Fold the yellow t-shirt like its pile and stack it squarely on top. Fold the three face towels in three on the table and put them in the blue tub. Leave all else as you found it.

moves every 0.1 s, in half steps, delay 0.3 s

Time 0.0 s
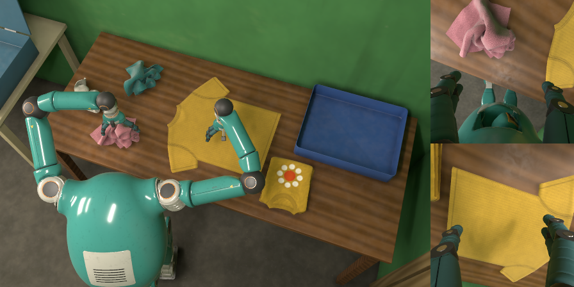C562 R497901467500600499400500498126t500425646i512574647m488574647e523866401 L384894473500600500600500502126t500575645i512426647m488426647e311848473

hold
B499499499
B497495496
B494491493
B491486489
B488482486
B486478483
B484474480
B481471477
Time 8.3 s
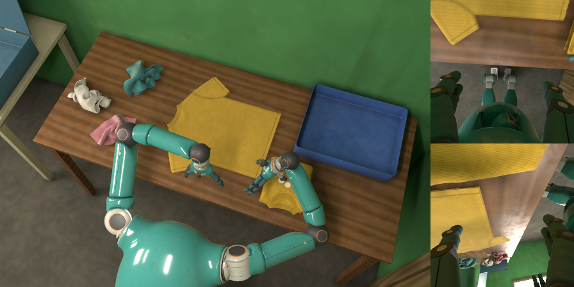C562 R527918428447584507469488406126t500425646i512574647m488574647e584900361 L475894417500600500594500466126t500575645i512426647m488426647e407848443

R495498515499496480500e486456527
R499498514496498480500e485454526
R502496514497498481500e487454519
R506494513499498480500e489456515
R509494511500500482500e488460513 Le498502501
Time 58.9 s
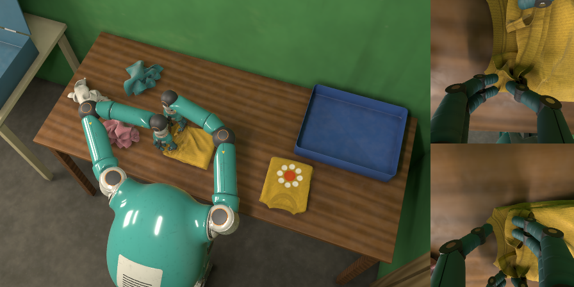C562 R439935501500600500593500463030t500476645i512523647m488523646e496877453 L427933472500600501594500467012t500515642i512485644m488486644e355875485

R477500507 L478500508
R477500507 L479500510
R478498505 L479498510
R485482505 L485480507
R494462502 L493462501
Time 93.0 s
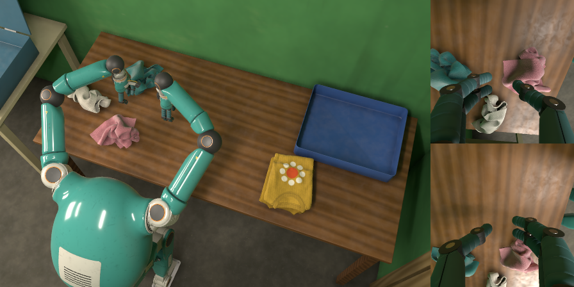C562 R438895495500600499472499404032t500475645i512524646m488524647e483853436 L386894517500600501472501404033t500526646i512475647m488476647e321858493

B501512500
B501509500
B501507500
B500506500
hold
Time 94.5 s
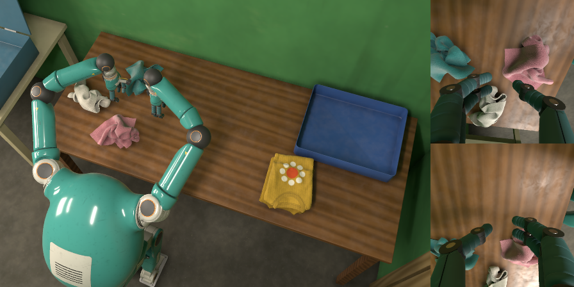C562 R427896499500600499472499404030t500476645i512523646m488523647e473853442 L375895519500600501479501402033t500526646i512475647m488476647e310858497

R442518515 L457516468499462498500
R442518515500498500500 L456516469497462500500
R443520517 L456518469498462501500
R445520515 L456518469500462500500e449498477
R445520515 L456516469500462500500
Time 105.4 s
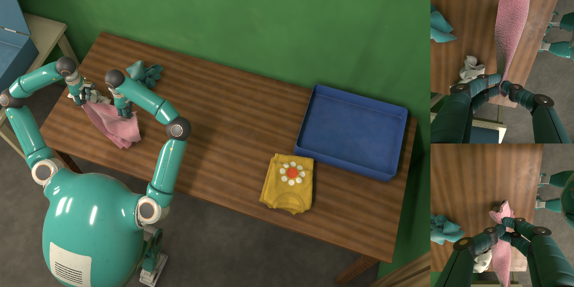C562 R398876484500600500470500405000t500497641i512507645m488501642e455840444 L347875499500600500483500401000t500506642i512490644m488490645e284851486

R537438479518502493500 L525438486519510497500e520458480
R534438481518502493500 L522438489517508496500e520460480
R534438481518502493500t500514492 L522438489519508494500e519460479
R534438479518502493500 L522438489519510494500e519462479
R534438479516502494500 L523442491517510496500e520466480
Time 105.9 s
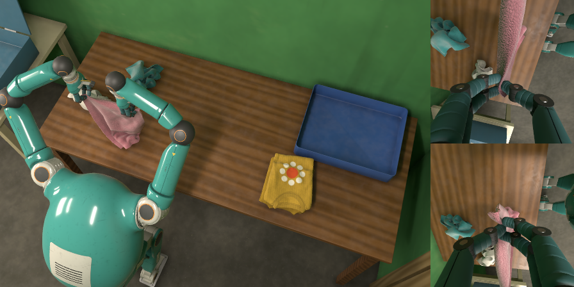C562 R405864481504599512469513406000t500497641i512507645m488501642e459834436 L352862498503599512477512403000t500506642i512490644m488490645e288843482

R534440481517502496500 L516462494513506497500
R534444484516502494500t500514492i500483492m500492496 L507484499
R522464489
R510486494503500497500t500514492
R500500500i500487494m500491496
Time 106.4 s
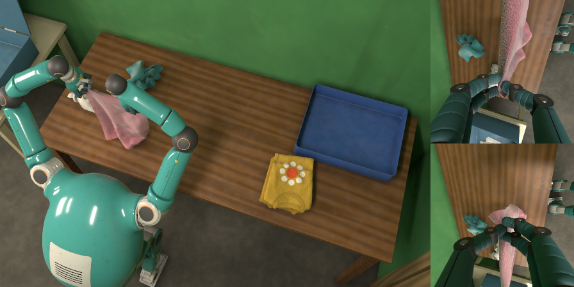C562 R414847476509596528468529410000t500498641i512508645m488500642e463828426 L358847495509596527471528409000t500506641i512491644m488490645e293834477

hold
hold
Rt500514492m500490495
hold
R499492498t500512493i500489494m500492496e500498506 L499492498e499494498
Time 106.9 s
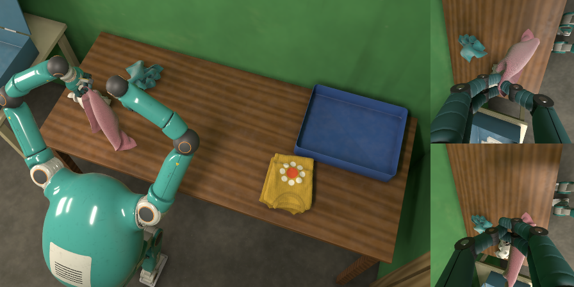C562 R417842475511594532469534411000t500499641i512503644m488501643e464826423 L358847496509596527471529409000t500506641i512491644m488490645e293834477

R499480498t500505497i500494497m500497499e498488507 L500480497e499482496
R499466498t500499500i500499499m500501501e497472500 L500466497e500468494
R500508500t500493503i500503502m500506503e506498498 L500508500e494502502
Rt500494502i500503501e503520500 Le498524504
Ri500502501
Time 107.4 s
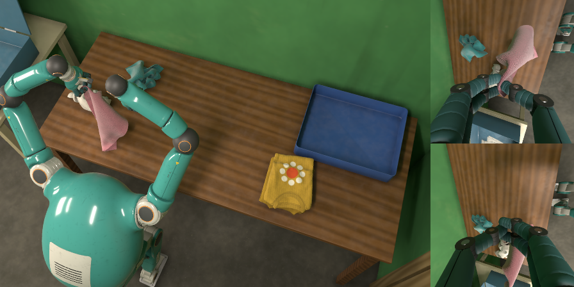C562 R417839474511594532469534411000t500499641i512503645m488502643e463823424 L358844495509596527471529409000t500506641i512491644m488490645e293830477

R499492498
hold
Rt500501500
hold
Ri500499500m500499500
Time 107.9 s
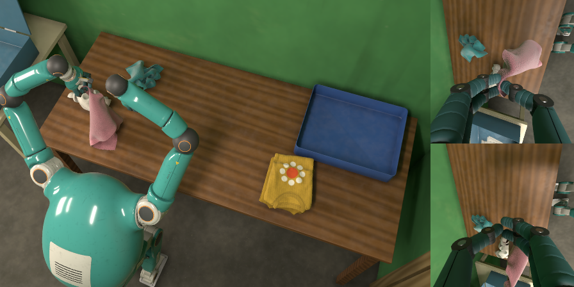C562 R417841475511594532469534411000t500493644i512506646m488507646e464826424 L358846496509596527471529409000t500506641i512491644m488490645e293833477

hold
hold
Rt500501501
Rt500504499i500497498m500497498
Rt500513494i500490495m500490495 B500498500
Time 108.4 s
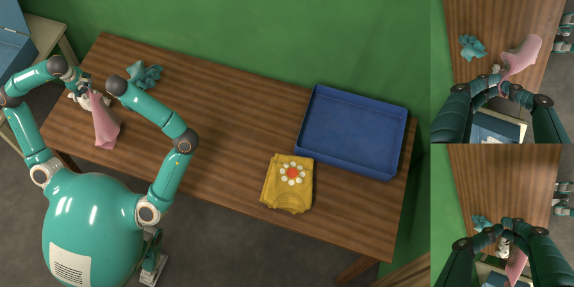C562 R417841474511594532469534411000t500494644i512506646m488506646e464826424 L358846495509596527471529409000t500506641i512491644m488490645e293833477

Rt500520488i500484491m500484492 B500495500
Rt500516491i500486494m500487494 B500492500
Rt500509496i500492497m500493497 B500488500
Rt500502499i500498499m500499500 B500484500
Rt500496502i500502501m500503502 B500481500
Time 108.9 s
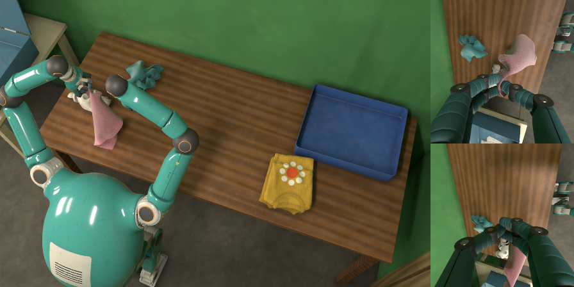C562 R417841474512594532469534411000t500498642i512503645m488503644e465826423 L358846495509596527471529409000t500506641i512491644m488490645e293833477

Rt500497501 B500479500
B500476500
B500473501
B500470501
B500468500
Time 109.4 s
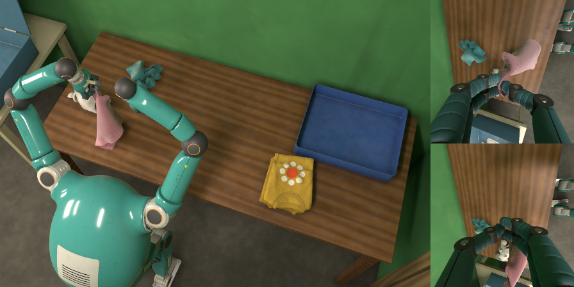C562 R426841471511594532469534411000t500495644i512504646m488505646e473826420 L367846492509596527471529409000t500506641i512491644m488490645e302833474

Rm500499500 B501466500
Rt500501501i500499500 B501465500
Rt500501500 B500463500
B500462500
Rm500499499 B500461501
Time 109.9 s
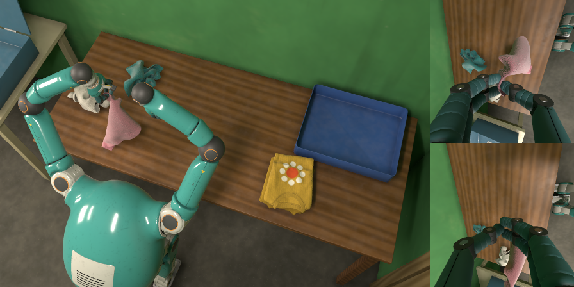C562 R441841466511594532469534411000t500495644i512504646m488505646e488826415 L382846487509596527471529409000t500506641i512491644m488490645e317833469

Rt500501500 B500461501
B500461500
B500461500
B500461500
B500462500
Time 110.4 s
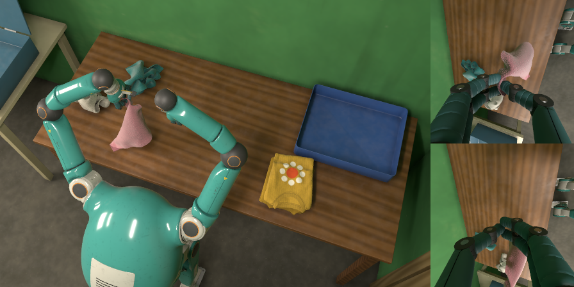C562 R460841459511594532469534411000t500495644i512504646m488505646e507826409 L401846480509596527471529409000t500506641i512491644m488490645e336833462

B500463500
B500464501
B501466501
B501468500
L498500501 B500471500
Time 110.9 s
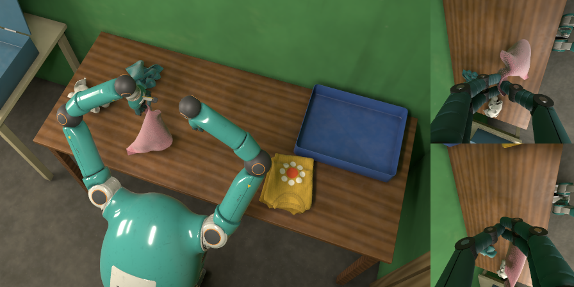C562 R480841452511594532469534411000t500496644i512504646m488505646e527826402 L421846473509596527471529409000t500506641i512491644m488490645e356833455

B500473500
B500476500
B500478500
B500481500
B500485500
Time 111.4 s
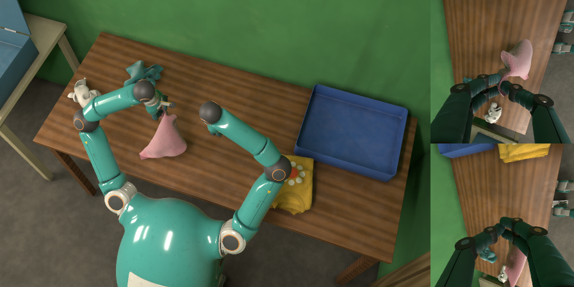C562 R495841447511594532469534411000t500496644i512504646m488505646e543826397 L436846468509596527471529409000t500506641i512491644m488490645e371833449

B500489500
B500492500
B500495500
hold
hold
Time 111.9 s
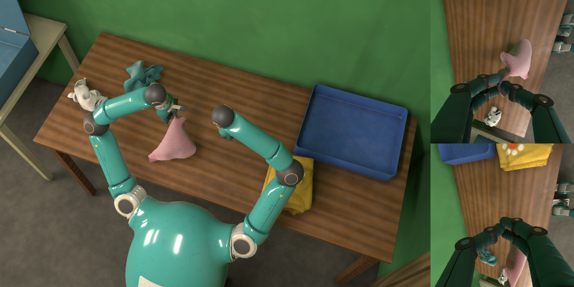C562 R504841444511594532469534411000t500496644i512504646m488505646e552826393 L445846464509596527471529409000t500506641i512491644m488490645e380833446

hold
hold
hold
hold
hold
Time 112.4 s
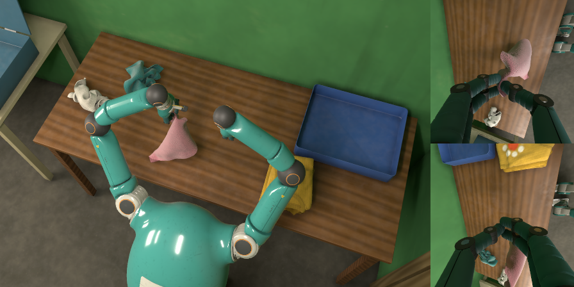C562 R505841443511594532469534411000t500496644i512504646m488505646e553826393 L446846464509596527471529409000t500506641i512491644m488490645e381833446

hold
hold
hold
hold
hold
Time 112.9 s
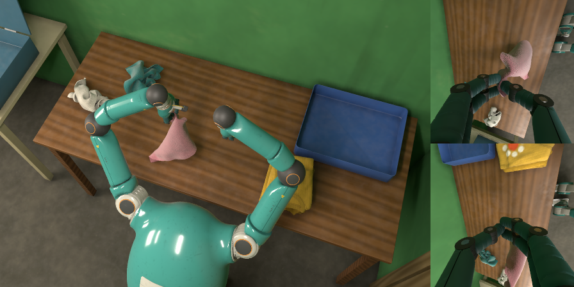C562 R505841443511594532469534411000t500496644i512504646m488505646e553826393 L446846464509596527471529409000t500506641i512491644m488490645e381833446

hold
hold
hold
hold
hold
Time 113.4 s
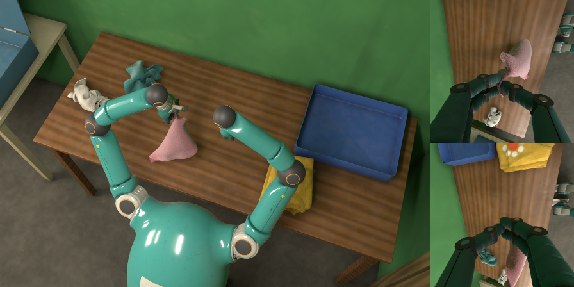C562 R505841443511594532469534411000t500496644i512504646m488505646e553826393 L446846464509596527471529409000t500506641i512491644m488490645e381833446

hold
hold
hold
hold
hold
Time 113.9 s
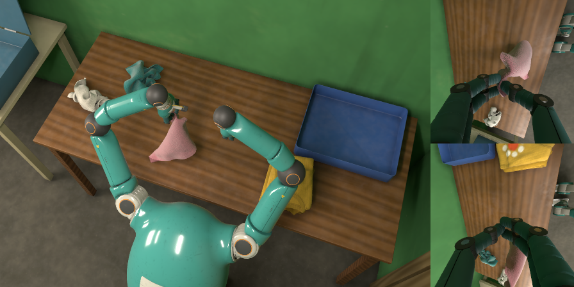C562 R505841443511594532469534411000t500496644i512504646m488505646e553826393 L446846464509596527471529409000t500506641i512491644m488490645e381833446

hold
hold
hold
hold
R508522501497512508500t500499500 L501504502497494500500
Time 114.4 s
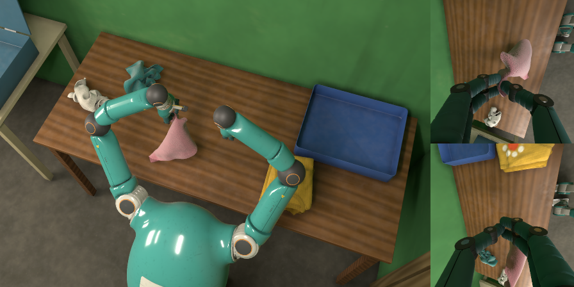C562 R505841443511594532469534411000t500496644i512504646m488505646e553826393 L446846464509596527471529409000t500506641i512491644m488490645e381833446

R514544501491522518500t500491501i500508501m500508501 L502508506496486498500
R520554502490526522500t500483501i500521501m500519501 L504508507493484498500
R520554502491528521500t500473501i500527501m500522501 L502506506493484498500
R520552502490528519500t500478500i500521500m500521500 L501508504496484498500
R518552503488526520500i500513500m500514500 L501508504496484498500
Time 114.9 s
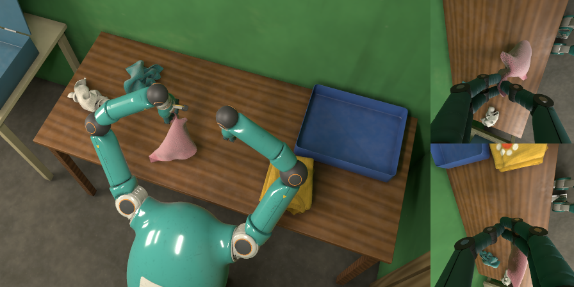C562 R507846443508595529460529413000t500494645i512505646m488506646e556828393 L446847465508596526476527407000t500506641i512491644m488490645e382833446

R518554503490526522500 L502508506494484500500
R520554502491526521500 L504508507493484498500
R518552500490526519500i500501499 L502508506493484498500
R518552500488526520500 L502508506496484498500
R518552500490528522500 L502508506496484498500
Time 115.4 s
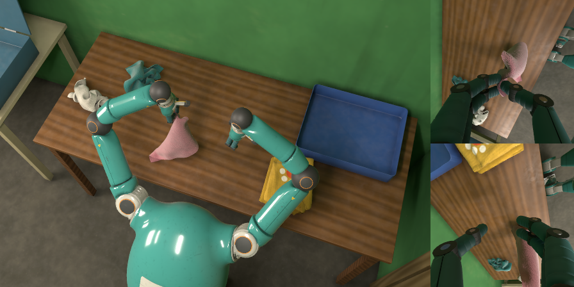C562 R511860444495598519436512425048t500467645i512532647m488532647e567837392 L447849466506597522490522403000t500506641i512491644m488490645e383833447

R520552502491528521500e536528475 L502508506493484498500
R520554502491526521500 L502508506493484498500i500513494
R517554501491526521500 L501510507494484500500e500498497
R520554502490526519500 L502508506496484498500
R518548500490524519500 L501506504496486498500t500485492
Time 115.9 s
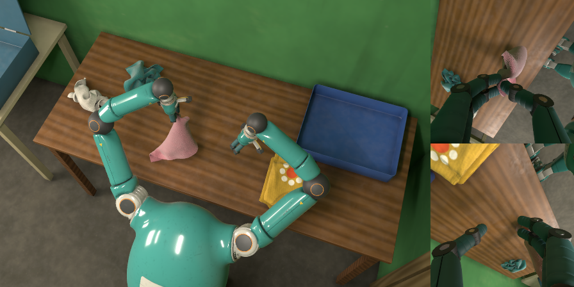C562 R516875443481597514418492443049t500466645i512533646m488533647e577845388 L448851468505598517505517402000t500505641i512491644m488491645e384834448

R510530499495516512500 L500504503496492498500
R503510500498506504500
L500500500
R500500500
hold
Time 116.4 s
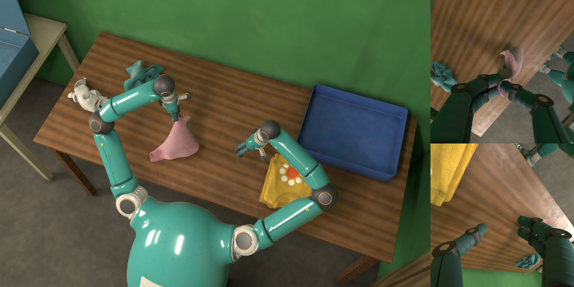C562 R520887443468594512411474463049t500466645i512533646m488533647e585853382 L448853469504599513518512402000t500505641i512491644m488491645e384834448

R500494500e501500504 L500492500e502500506
R500480500e501496507 L499480498e502488506
R500466500e501486507 L500468497e502472499
R499456498e498478507 L499456496502498499500e502460493
R500446497e497474508 L499446498e506456492
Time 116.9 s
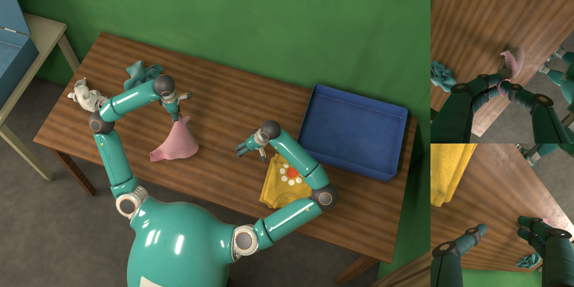C562 R520887443468594512411474463049t500466645i512533646m488533647e585853382 L448853469505599513518512402000t500505642i512491644m488491645e385834448

R500450500502500499500e497472505 L499450498e505458493
R500458500e497470503 L500458500e503458495
R500458500e497466500 L500458500e502458493
R500456500e497464500 L500456497e502456493
R499456498e496462498 L500456497503500500500e502456493
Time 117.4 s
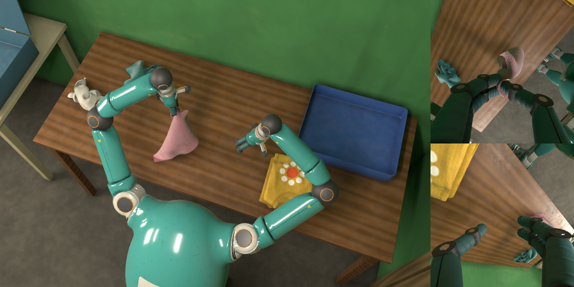C562 R520874443468594512411475463049t500466645i512533646m488533647e584847384 L448841468505599514519513403000t500505642i512491644m488491645e386824447

R499456498e496460495 L499454498e501456492
R500460500e496462495 L500460500e500460494
R500456500503500500500e496460495 L499458498e502458493
R500458500e495460494 L500458500e502458493
R499458498500500500500e494458492 L500458497e502458493
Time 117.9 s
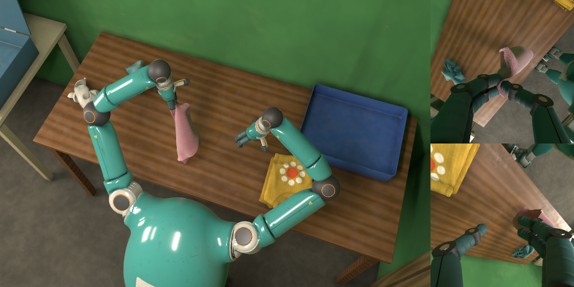C562 R520863443468594512411475463049t500466645i512533646m488533647e583837384 L448829468505599515519514403000t500505642i512491644m488491645e386813445

R499460498e492458494 L500460500e502458493
R500460500e491458492 L501460502e502460493
R500468503e491458489 L501468504e501462492
R501482504498500501500e491468489 L502482506497502500500e501468492
R502500506496500501500e494492500 L502498509
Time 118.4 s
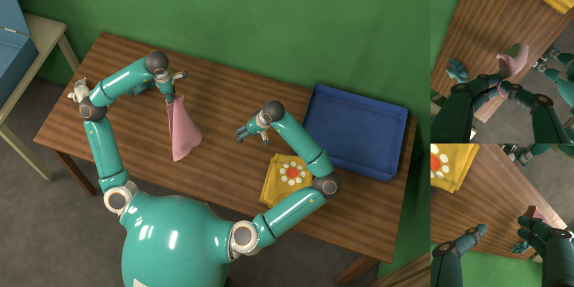C562 R520851443468594513411475463049t500466645i512533646m488533647e581826382 L448817467505599515519514403000t500505642i512491644m488491645e386801443

R501506504 L502506506498500501500
R501506502 L501506504
hold
L499492496
hold
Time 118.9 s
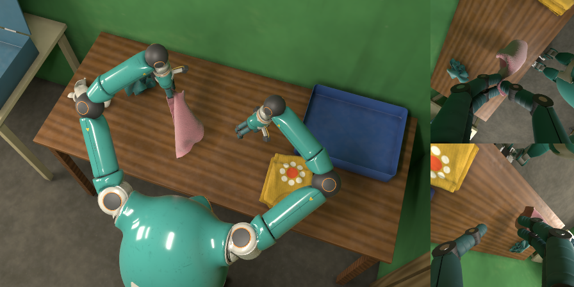C562 R520848444468594511411473463049t500466645i512533646m488533647e579821381 L448814469505599513518512402000t500505642i512491644m488491645e386795442

hold
hold
hold
hold
hold
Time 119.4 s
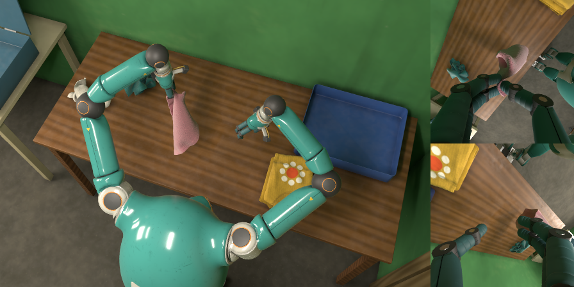C562 R520847443468594511411474463049t500466645i512533646m488533647e580821381 L448814469504599514518513402000t500505642i512491644m488491645e387795442

hold
hold
hold
hold
hold
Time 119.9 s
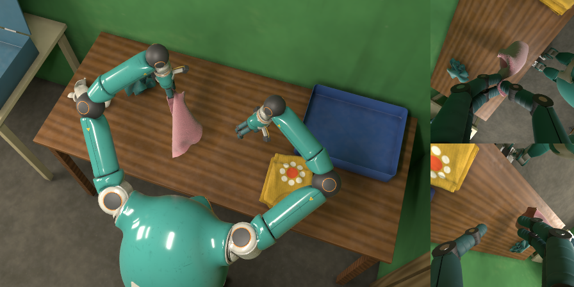C562 R520847443468594511411474463049t500466645i512533646m488533647e580821381 L448814469504599514518513402000t500505642i512491644m488491645e387795442

hold
hold
hold
hold
hold
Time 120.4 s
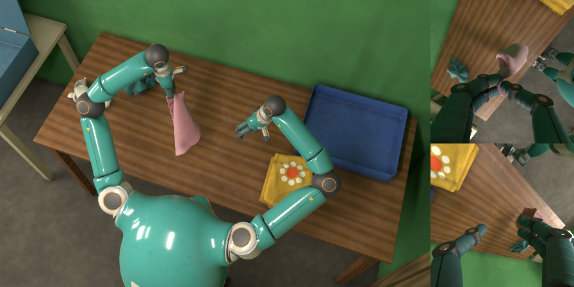C562 R520847443468594511411474463049t500466645i512533646m488533647e580821381 L448813469504599514518513402000t500505642i512491644m488491645e387795442

hold
hold
hold
hold
hold
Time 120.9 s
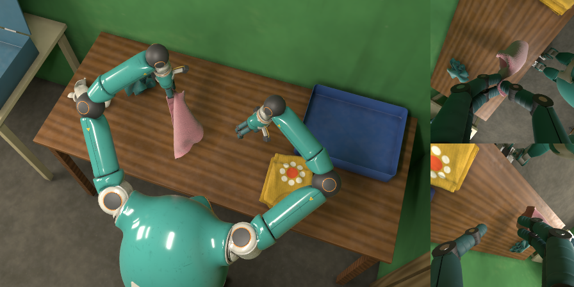C562 R520847443468594511411474463049t500466645i512533646m488533647e580821381 L448813469504599514518513402000t500505642i512491644m488491645e387795442

hold
hold
hold
hold
hold
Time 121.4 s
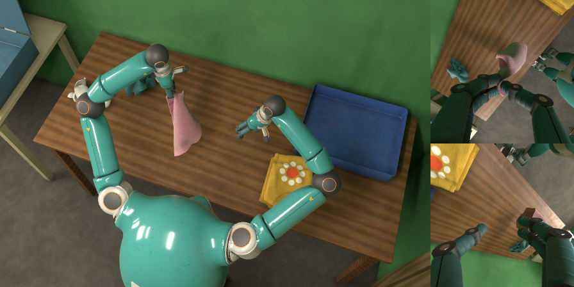C562 R520847443468594511411474463049t500466645i512533646m488533647e580821381 L448813469504599514518513402000t500505642i512491644m488491645e387795442

hold
hold
hold
hold
hold
